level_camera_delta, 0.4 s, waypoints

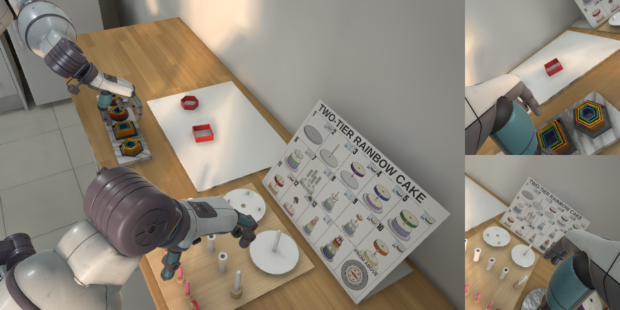R -14 585 351, 0 100 0, 84 0 54, 119, tips 21 -14 152, 30 130 154, 6 130 155. L -301 775 937, 2 100 0, -92 2 -38, 45, tips 21 -13 153, 22 -102 155, 8 -55 89. Base. Camera 1711, 4 70 71, 100 -6 0

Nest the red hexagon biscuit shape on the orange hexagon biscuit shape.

R500500501t500500500i500500500 L601478588501555500499t500500500i500500500m500500504 B500500500
